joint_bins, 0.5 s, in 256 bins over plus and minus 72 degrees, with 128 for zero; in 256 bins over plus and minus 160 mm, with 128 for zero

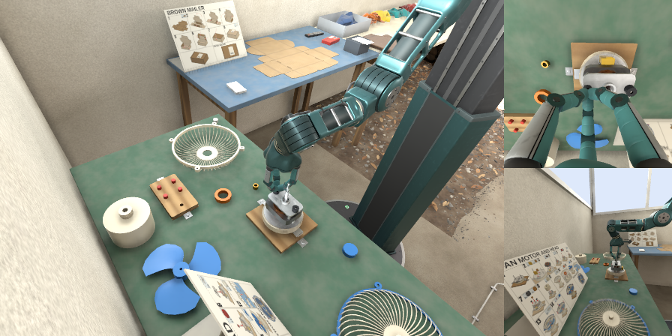R joints -24 35 57 -36 -110 -68, 520 127 906, 1 1 -100, 9 100 1, 0, tips 0 -6 152, 6 3 152, -6 4 152. Torso joints 786. Base. Camera 748 612 1479, -21 -69 -69, -97 25 5

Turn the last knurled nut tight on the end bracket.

127 102 175 126 175 33 19 128 128 128 128 128 128 128 128 128 128 128 128 128
